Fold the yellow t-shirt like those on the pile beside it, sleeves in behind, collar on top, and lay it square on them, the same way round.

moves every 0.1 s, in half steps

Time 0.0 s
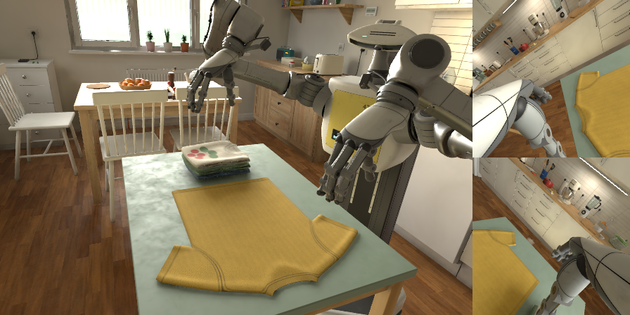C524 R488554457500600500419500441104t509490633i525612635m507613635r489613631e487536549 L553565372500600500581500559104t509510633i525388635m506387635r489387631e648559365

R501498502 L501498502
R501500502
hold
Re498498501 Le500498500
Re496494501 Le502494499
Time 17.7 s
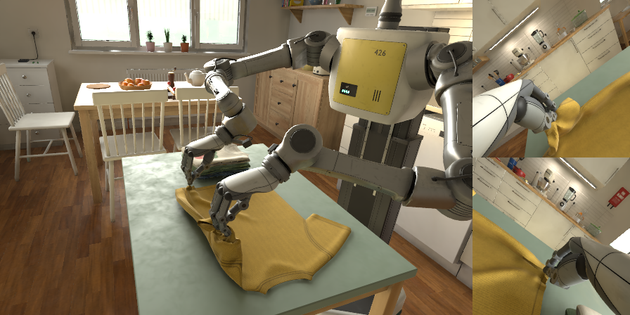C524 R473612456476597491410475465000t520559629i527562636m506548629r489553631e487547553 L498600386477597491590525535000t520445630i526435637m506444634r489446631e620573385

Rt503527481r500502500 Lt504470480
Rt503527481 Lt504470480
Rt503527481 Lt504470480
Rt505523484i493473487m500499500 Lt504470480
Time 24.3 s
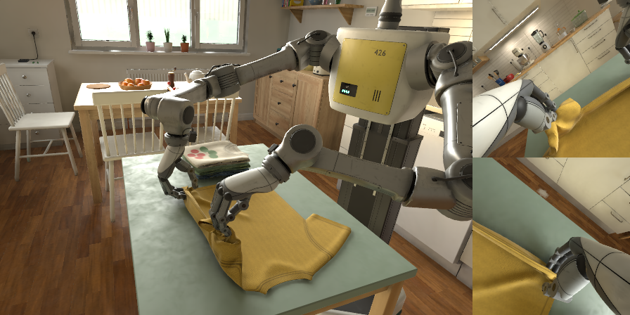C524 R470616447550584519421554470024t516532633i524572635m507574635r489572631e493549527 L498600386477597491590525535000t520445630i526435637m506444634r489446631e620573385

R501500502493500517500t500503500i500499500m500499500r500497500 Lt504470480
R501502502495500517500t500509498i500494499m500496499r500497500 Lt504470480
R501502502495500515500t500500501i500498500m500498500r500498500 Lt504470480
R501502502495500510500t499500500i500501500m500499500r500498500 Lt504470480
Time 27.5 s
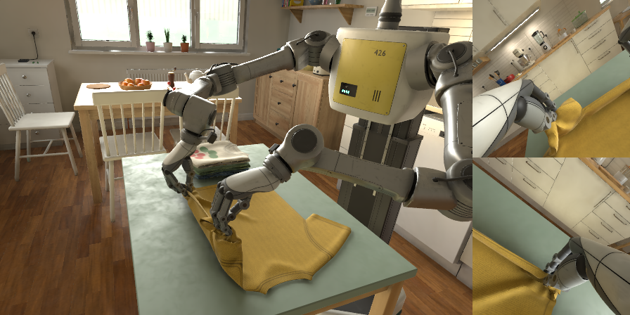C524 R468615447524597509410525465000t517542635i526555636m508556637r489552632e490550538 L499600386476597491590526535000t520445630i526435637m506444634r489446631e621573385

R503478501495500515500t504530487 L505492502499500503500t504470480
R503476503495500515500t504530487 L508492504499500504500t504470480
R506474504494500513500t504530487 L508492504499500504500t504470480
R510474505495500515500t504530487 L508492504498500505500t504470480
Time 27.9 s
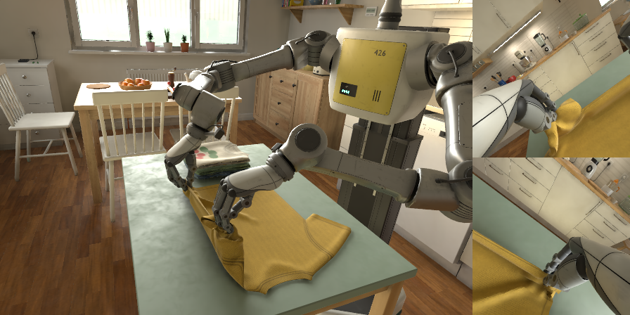C524 R468612447515599506408516464000t517542635i525555636m508556637r489552632e489548541 L500599386473596490590528534000t520445630i526435637m506444634r489446631e622574385

R510476505495500515500t504530487 L508490504t504470480
R513478506495500517500t504530487 L506490504499500504500t504470480
R513480506493500517500t504530487 L506492504499500504500t504470480
R513482508493500517500t504530487 L506494504t504470480
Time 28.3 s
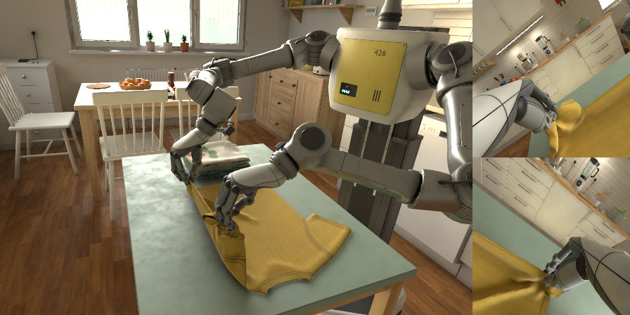C524 R470607447502600500407502464000t517542635i525555636m508556637r489552632e488546544 L501597387470595489588532534000t520444630i526435637m506444634r489446631e624575385

R513484508493500517500t504530487 L508494504499500503500t504470480
R513486506495500517500t504530487 L506494504497500503500t504470480
R513490506495500515500t504530487 L505494502t504470480
R510492505495500510500t504530487 L503494503499500503500t504470480
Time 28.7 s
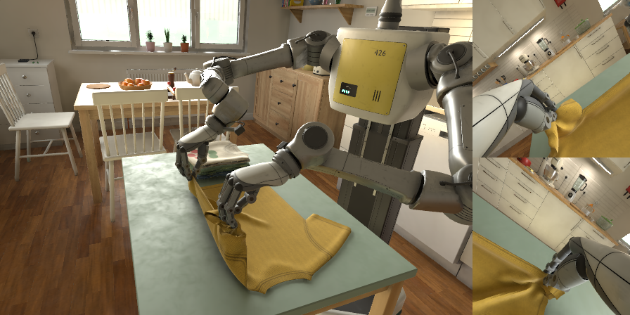C524 R472604448490599496407489464000t517542635i525555636m508556637r489552632e487545547 L502596387469594488588534534000t520444630i527435637m506444634r489446631e625575385

R506494504498500507500t504530487 L503496501t504470480
Rt504530487 Lt504470480
Rt504530487 Lt504470480
Rt504530487 Lt504470480
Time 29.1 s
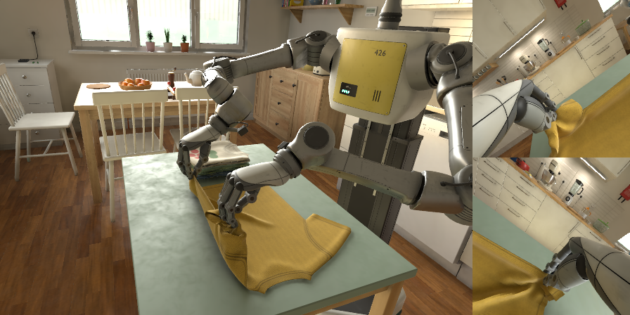C524 R472603449487599495408486464000t517542635i525555636m508556637r489552632e487545547 L502596387468594488588534534000t520444630i527435637m506444634r489446631e626576386

Rt504530487 Lt504470480
R503498501t504530487 Lt504470480
Rt504530487 Lt504470480
Rt504530487 Lt504470480
Rt504530487 Lt504470480
Rt504530487 Lt504470480
R503498501498500501500t504530487 L503498503t504470480
R505498502499500503500t504530487 L506498504501500502500t504470480
R508500506498500505500t504530487e504514501 L512500504499500504500t504470480
R511500507496500508500t504530487 L517502505498500505500t504470480
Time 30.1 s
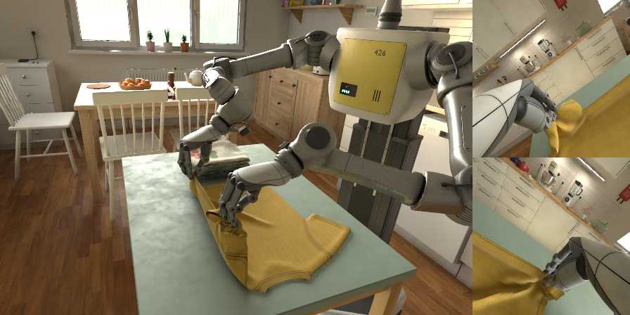C524 R473603449485599494408484464000t517542635i525555636m508556637r489552632e487546547 L503596388467593487587536534000t520444630i527435637m506444634r489446631e627577386

R515502507496500512500t504530487 L520506508498500507500t504470480
R518502508495502515500t504530487 L523508511497500510500t504470480
R520506508495502515500t504530487 L527510511497500510500t504470480
R522506509495500515500t504530487 L530510513497500510500t504470480
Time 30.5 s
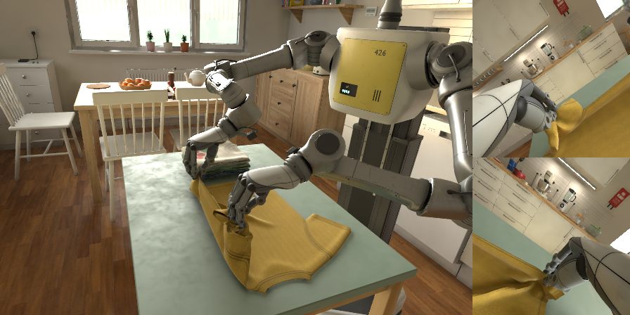C524 R476604450476597491409475466000t517542635i525555636m508556637r489552632e488549548 L507598389461591486585541533000t520444630i527435637m506444634r489446631e633581388

R526506508495498515500t504530487e499490490 L530512513495500510500t504470480
R526508508493500515500t504530487e488450472 L532516512495500510500t504470480
R524510508495500515500t504530487e486426454 L532518512496500508500t504470480
R523512511497500514500t504530487e490424444 L529520511498500507500t504470480
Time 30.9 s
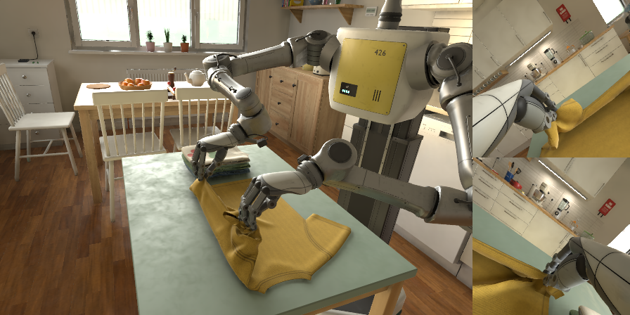C524 R481606452466593486413463467000t517542635i525555636m508556637r489552632e486541544 L513601392456588483582548532000t520444629i527435637m506444634r489446631e641587392

R520512510498500511500t504530487e497426437 L527520511498500507500t504470480
R519512510497502510500t504530487e504434433 L526520512498500507500t504470480
R519514510497502510500t504530487e510450433 L523522511498500505500t504470480
R518516508497500510500t504530487e514460433 L522524509498500505500t504470480
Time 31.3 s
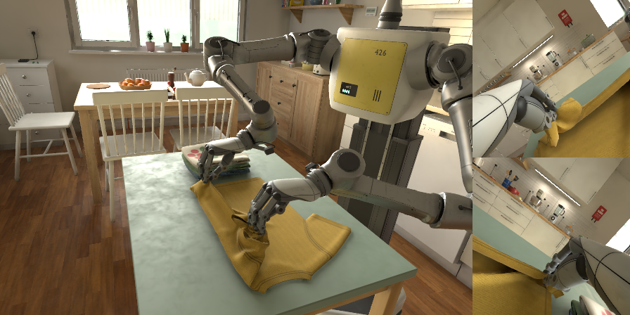C524 R484609454458589483416455468000t517542635i525555636m508556637r489552632e487527531 L518605394452586482580552531000t520444629i527435637m506444634r489446631e648592396

R515518507497500510500t504530487e520470431 L520524508498500507500t504470480
R513516506498500511500t504530487e521474433 L517522507498500507500t503470480
R511514507498502511500t504530487e523486439 L513520506496500506500t503470480
R511514507497502510500t504530487e522494448 L511518507498500505500t503470480
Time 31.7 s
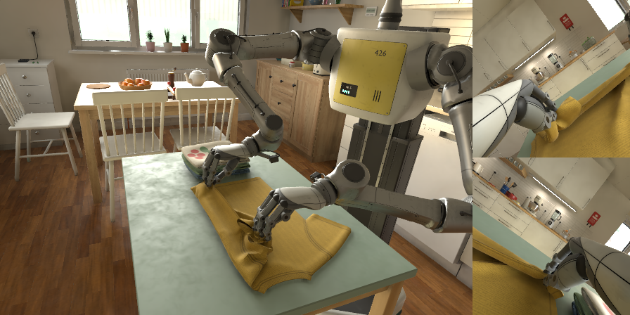C524 R486613455451585481420448470000t517542635i525555636m508556637r489552632e491522518 L521610395448583480577556530000t520444629i527435637m506444634r489446631e653597401

R510512505498500507500t504530487e521502458 L511516507498500505500t503470480
R508510504498500507500t504530487e516502467 L508514506t503470480e509508514
R506508504t504530487e513504476 L506512504499500503500t504470480e505506507
R503506503499502504500t504530487e507506485 L503506501t504470480
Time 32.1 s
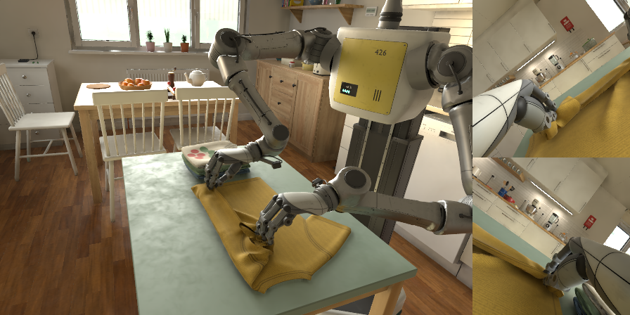C524 R488615455447582479423443471000t517542635i525555636m508556637r489552632e494522510 L523614395446581479576558529000t520444629i527435637m506444634r489446631e656599405

Rt504530487e504504492 L503502501t503470480
Rt504530487 Lt503470480
Rt504530487 Lt503471480
Rt504530487 Lt503471480
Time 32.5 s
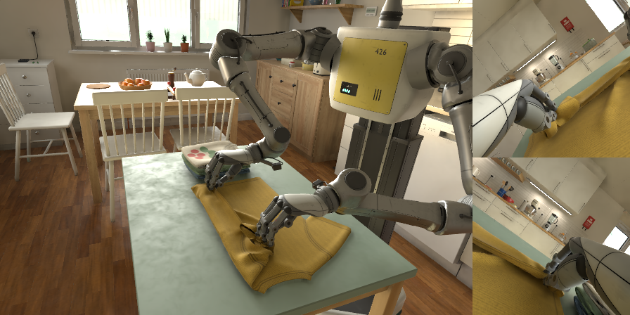C524 R488616455446582480423443471000t517542635i525555636m508556637r489552632e495522509 L523614395446581479576558529000t520444629i527435637m506444634r489446631e657599405

Rt504530487 Lt503471480
Rt504530487 Lt503471480
Rt504530487 Lt503471480
R499500504t504530487 Lt503471480
Rt504530487 Lt503471480
Rt504530487 Lt503471480
Rt504530487 Lt503471480
Rt504530487 Lt503471480
Rt504530487 Lt503471480
Rt504530487 Lt503471481
R501498502499498498500t502522492i497490496m498493496r500503500e504490492 Lt501482490i494524490m500507496r500498500
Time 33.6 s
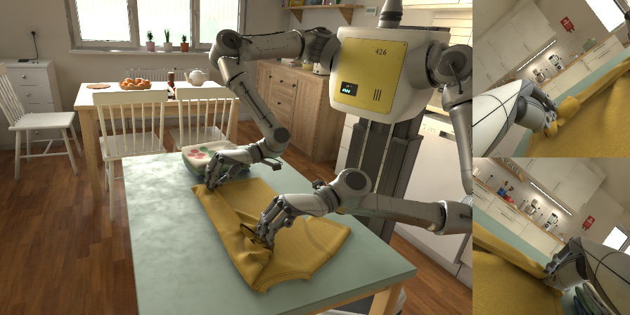C524 R487616455446582480423442471000t517542635i525555636m508556637r489552632e495522510 L523614395446581479576558529000t520443629i527435637m506444634r489446631e657599405

R503496501501498496500t501511496i499496498m499497497e505482490 L501496502501500497500t498501501i497513496m500501500r500495500
R503496503502500495500t500500499i499504500m499504499r500508500e506480487 L501496502502500495500t497518505i499502498m500493501r500491500
R503496503504500492500t501503499i500500499m500501499r500503500e503478490 L501496502502500493500i502507498m500495501r500494500
R506496504505500490500t500499499i499503499m499503499r500505500 L501498502502500489500t496524505i501505497m501490501r500494500
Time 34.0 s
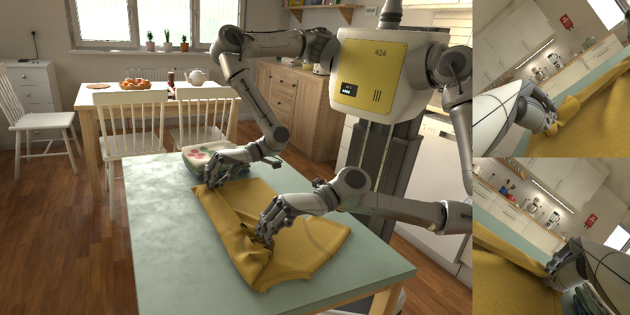C524 R488616456450584480422446470000t517542635i525558636m507558636r489558631e496518507 L523614395448583480578555530000t519451632i525435636m506441635r489439631e656598403

R505492502504500488500t500500499r500502500 L499492503504500488500t497519504i500504498m501494501r500498500
R506494504503500486500t499496499i499506499m500506499r500505500 L501494502505500485500t499508501i500496500m500495500r500495500
R506494504505500485500t500498500i500503500m500502500r500502500 L503496503507500483500t500499500m500499500r500497500
R508494506507500485500t499495500i500505500m500504500r500505500 L503494503507500483500t500500499i500493501m500496500r500494500
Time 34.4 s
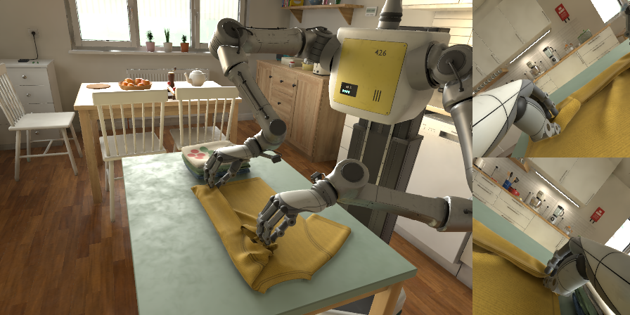C524 R489615456458589483417455468007t517540634i524562635m506562635r489562631e495514510 L524614395457589484583546532016t516467635i525436635m506434635r489434631e652593397

R508496506507500483500m500503501r500504500 L503496503507500483500t500499499i500497500m500499500r500498500
R508496506505500483500t499494500i500506500m500506500r500507500 L504496505507502483500t499504500i500495500m500496500r500495500
R508496506505500483500t500498500i500502500m500502500r500503500 L506498506507502483500t500501500i500498500m500499500r500499500
R509496507505500485500t499495500i500504501m500504500r500504500 L509498507507500483500t499504500i500495500m500495500r500495500
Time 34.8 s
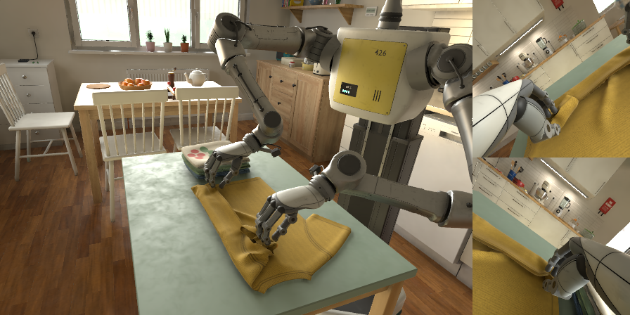C524 R491615457469594488412466466016t516535634i524567635m506567635r489568631e493510513 L525614396468594488588534534022t515469634i525431635m507431635r489430631e649587391

R511496507504498488500t500497500 L510498509505500483500t500501500i500498500m500498500r500498500
R511498507504498488500t499494500i500505500m500506500r500505500 L512500509505500483500t499505500i500495500m500495500r500495500
R511500507504500488500t500498500i500502500m500502500r500502500 L513500508505500485500t500502500i500499500m500499500r500499500
R512502509503500490500t499496500i500504500m500504500r500504500 L517502511505500485500t499505500i500496500m500496500r500496500
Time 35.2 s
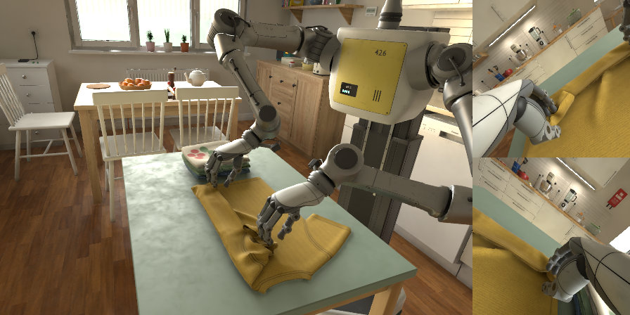C524 R494615458477597491410475465025t515530634i524571635m506571635r489572631e492508516 L528615398479598492591522535030t515472634i525426635m507426635r489426631e646584388

R512502509502500493500t500498500i500502500m500502500r500502500 L519502512503500486500t500501500i500499500m500499500r500499500
R512502509502500493500t499495500i500505500m500505500r500505500 L520502514503500486500t499504500i500496500m500495500r500496500e493484488
R513502508504500492500t500498500i500501500m500501500r500502500 L522502513506500487500t500501500i500499500m500499500r500499500e493484488
R516502509504500492500t499496500i500504500m500504500r500504500 L524502513506500487500t499505500i500495500m500496500r500495500e496486489
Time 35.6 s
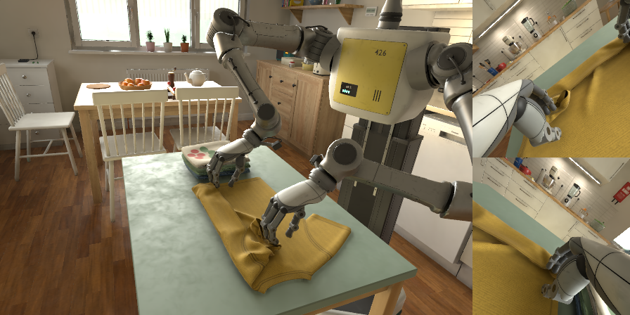C524 R497616460483598493409481464033t515526634i524575635m506575635r489576631e492507517 L532616400489599496593512536036t514475634i525423635m507423635r489423631e646581386

R516500509502500495500t500498500i500502500m500502500r500502500 L524500513506500487500t500502500i500499500m500499500r500499500
R518498508501500496500t499495500i500505500m500505500r500505500 L526498514504500488500t499504500i500496500m500496500r500496500
R522496509501500496500t500498500i500501500m500501500r500501500 L528496513502500489500t500501500i500499500m500499500r500499500
R524492508t499496500i500504500m500504500r500504500 L532492512502500493500t500502500i500498500m500498500r500498500
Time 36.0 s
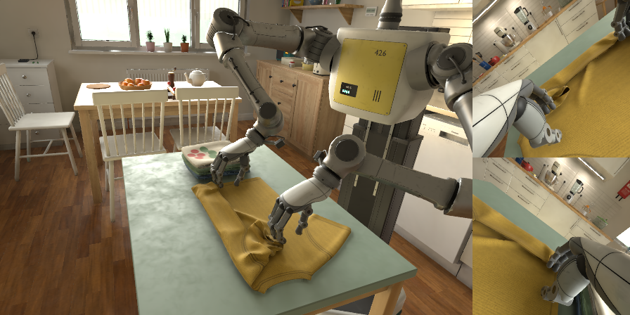C524 R501616461486599494408485464040t514523634i524579635m506579635r489580632e492507517 L538616403497600499593503536042t514478634i525420635m507420635r488419631e647579384

R526488508501500497500t500499500i500502500m500502500r500501500 L533488509502500495500i500499500m500499500
R531484508t500497500i500503500m500503500r500503500 L535486509501502497500t500502500i500498500m500498500r500498500
R532480507 L533480509500506500500
R534478507 L534478505500508500500
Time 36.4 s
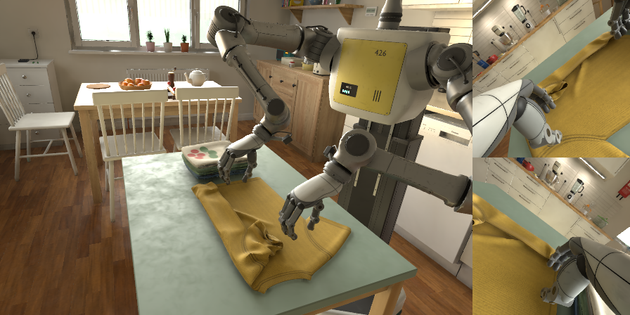C524 R507613463487599494408486464045t514520634i525581635m506581635r489582632e492505516 L545613405499600500594501534045t514480634i525418635m507418635r488418631e652577383

R536476506t500499500i500501500m500501500r500501500 L534476505500510500500t500501500i500499500m500499500r500499500
R534476507t500499500 L531476504499512498500t500501500
R532478507t500499500i500501500m500501500r500501500 L529474503499514498500t500501500i500499500m500499500r500499500
R530480506t500499500m500501500 L524476502500514500500t500501500
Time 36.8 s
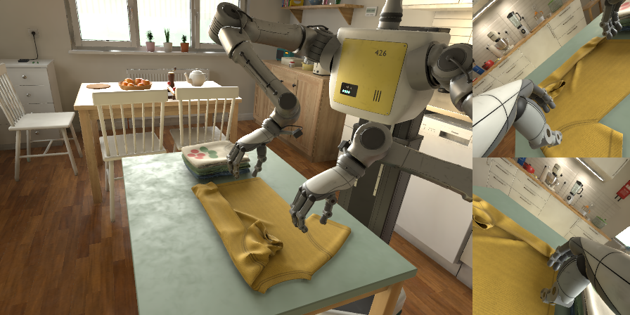C524 R514608464487599494408486464047t513519634i525582635m506582635r489583632e494503514 L552608405499600499597501526047t513481634i525418635m507417635r488417631e658572380

R525482504t500499500i500501500m500501500r500501500 L520480503500512500500t500501500i500499500m500499500r500499500
R517486505t500499500m500501500r500501500 L516486503500508500500t500501500
R510490505 L509490501502506499500
hold
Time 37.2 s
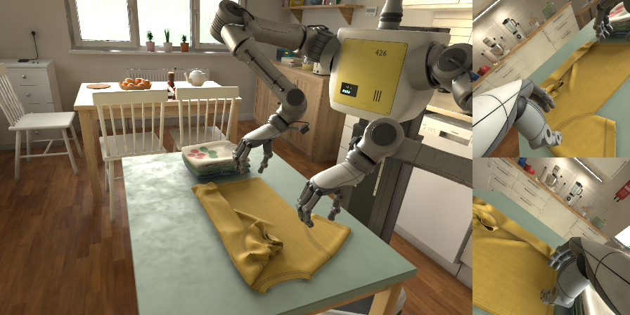C524 R517606464487599494408486464049t513518634i525583635m506583635r489584632e495502512 L555606405499600500598501520049t513481634i525417635m507417635r488416631e662568378

hold
L501498504
hold
L499498503
L494498500499498498500
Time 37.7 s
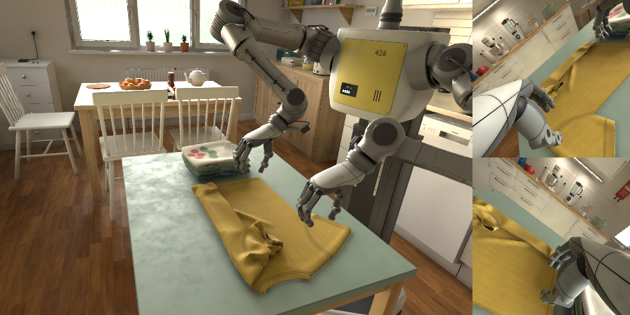C524 R518605464487599494408486464049t513518634i525583635m506584635r489584632e495501512 L555605405499600500598500519049t513482634i525417635m507417635r488416631e662567377

L485498499501496496500
L473496497501494491500
L464496494502492489500
L453494493503490486500
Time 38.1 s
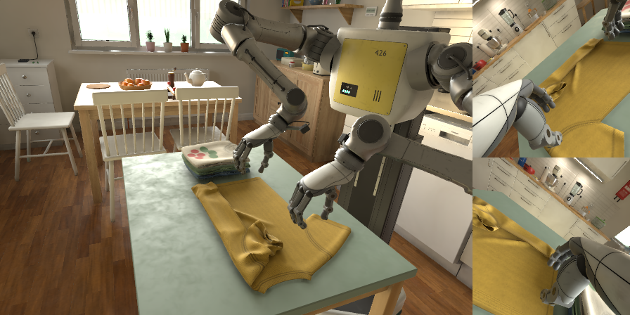C524 R518605464487599494408486464049t513518634i525583635m506584635r489584632e495501512 L550605404505600502597495523049t513482634i525417635m507417635r488416631e654567377

L448494491505490483500
L442494491505490483500
L441496489503488484500
L441498489503490484500
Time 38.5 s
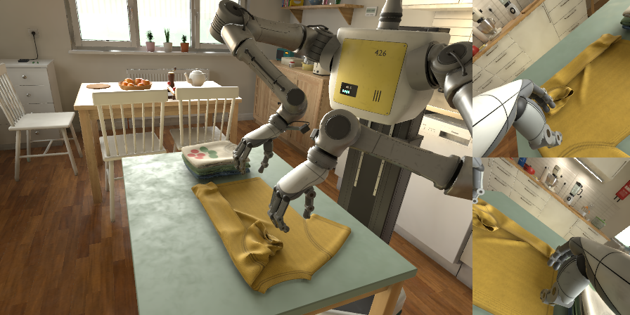C524 R518605464487599495408486464049t513518634i525583635m506584635r489584632e495501512 L539605401517598506594482530049t513482634i525417635m507416635r488416631e637566377

L443500489502492487500
L448504491501494491500e438488510
L453506493501496496500
L462508495
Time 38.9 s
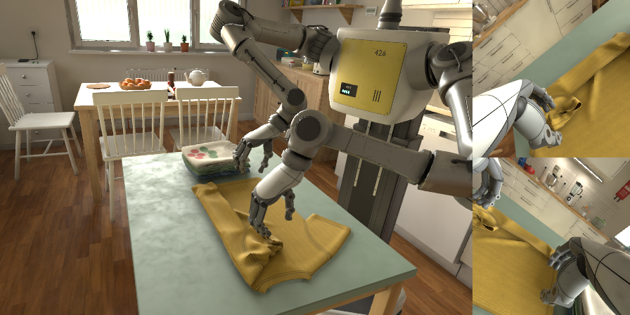C524 R518605464487599494408486464049t513518634i525583635m506584635r489584632e495501512 L528606399525596509590474534049t513482634i525417635m507416635r488416631e623563379

L471510496
L480514497
L485514499
L492516501
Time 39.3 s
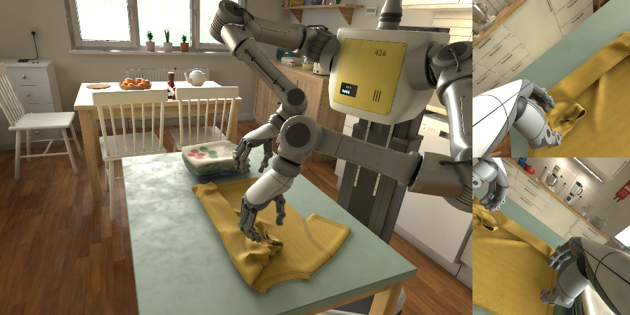C524 R518605464487599494408486464049t513518634i525583635m506584635r489584632e495501512 L522609398525597509590474534049t513482634i525417635m507416635r488416631e619564381

L496516501
L501516504
L506514504
L508512504500498500500
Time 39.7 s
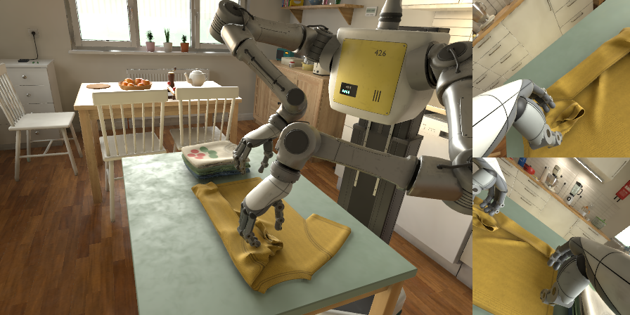C524 R518605464487599494408486464049t513518634i525583635m506584635r489584632e495501512 L522613398524597509590474534049t513482634i525417635m507416635r488416631e619566381

L508508506
L511506507
L513504508
L515504507
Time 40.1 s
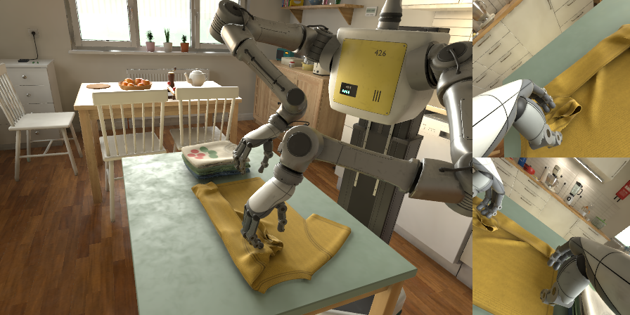C524 R518605464487599494408486464049t513518634i525583635m506584635r489584632e495501512 L524614399524597509590474535049t513482634i525417635m507416635r488416631e621567382

L517502507
L520500508
L520498510
L522500509
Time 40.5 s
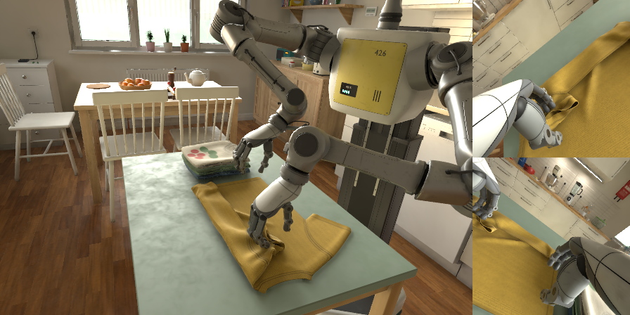C524 R518605464487599494408486464049t513518634i525583635m506584635r489584632e495501512 L528615400524597509590474535049t513482634i525417635m507416635r488416631e624568381

L524500508
L524500508
L524500508
L524500508
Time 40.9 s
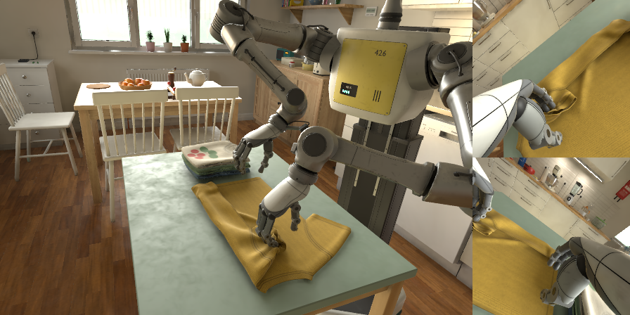C524 R518605464487599494408486464049t513518634i525583635m506584635r489584632e495501512 L533615402524597509590474535049t513482634i525417635m507416635r488416631e629569380

L524500508
L522498507
L520498508
L517500507
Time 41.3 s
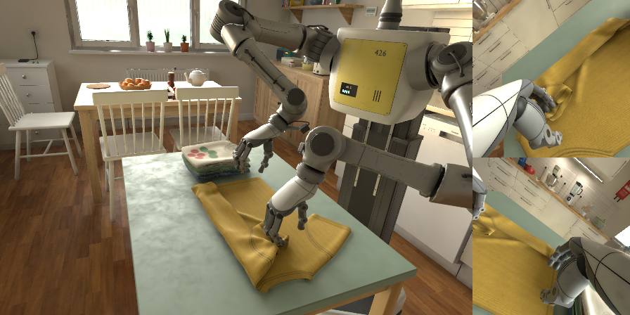C524 R518605464487599494408486464049t513518634i525583635m506584635r489584632e495501512 L538615403524597509590474535049t513482634i525417635m507416635r488416631e632570380

L515500505
L510498505
L506498504
L503498503
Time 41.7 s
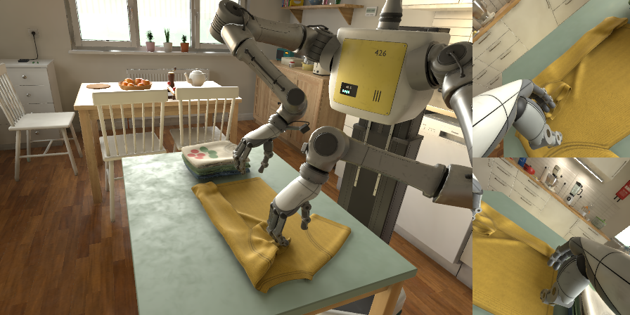C524 R518605464487599494408486464049t513518634i525583635m506584635r489584632e495501512 L539616404524597509590474535049t513482634i525417635m507416635r488416631e634570380

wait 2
R503498501 L501496502500502500500
L501492502499504503500
R505500502 L503486503499504503500
R509500501499500503500 L508484504499506503500
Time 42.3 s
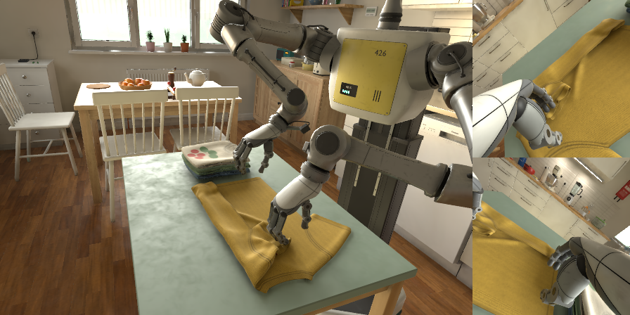C524 R518605464487599494408486464049t513518634i525583635m506584635r489584632e495502511 L540614404523597508591475533049t513482634i525417635m507416635r488416631e635570379

R511500502 L510482505499508504500
R511500502499500503500m500499500 L513480506499510504500
R513500502499500503500 L517480507498512505500
R515500501499500504500 L520480510498516505500i500501500m500501500r500501500
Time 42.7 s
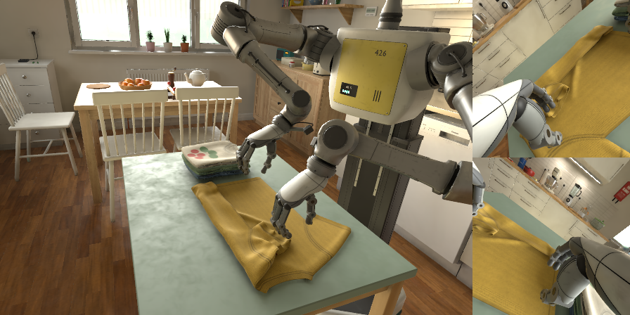C524 R520606464486599494408484464049t513518634i525583635m506583635r489584632e496503509 L542611404521598506594478527049t513482634i525417635m507416635r488416631e638568378

R517500500 L525482510500520506500e531482487
R517502500497500503500t500501500i500499500r500499500 L529484511501524508500t500499500
R518502502498500505500 L534486511499528509500
R520502501 L536486512499530509500
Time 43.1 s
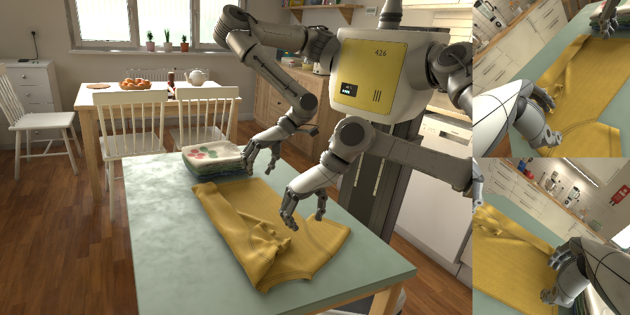C524 R524606464483598493409481464048t513519634i525583635m506583635r489583632e498505505 L548608406516599502598484510048t513481634i525417635m507417635r488417631e647564375

R520500501499502504500 L539488514499532509500m500501500
R522502501498500505500 L539492514501532510500t500499500i500501500r500501500
R520502501498500505500 L541496513501532510500
R520502501498500505500 L541496513501530510500i500501500m500501500
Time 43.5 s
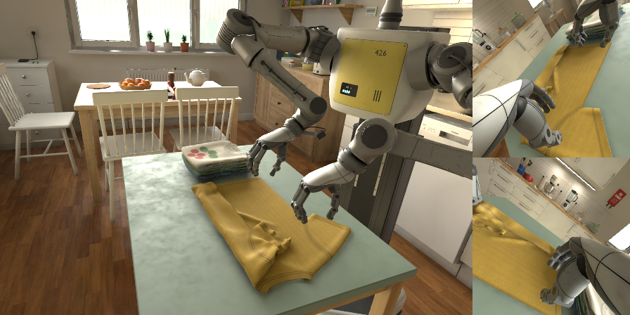C524 R528607463479597492409478465047t513519634i525582635m506583635r489583632e501508500 L555606408508600499599492487046t513480634i525418635m507418635r488417631e658560373

R520500501 L539500514503528508500
R522500501499500504500 L538502512503526508500t500499500i500501500r500501500
R520502501499500504500m500499500e523506470 L536504511503522508500
R520502501498500505500e526500467 L534508511504520505500t500499500i500501500m500501500r500501500
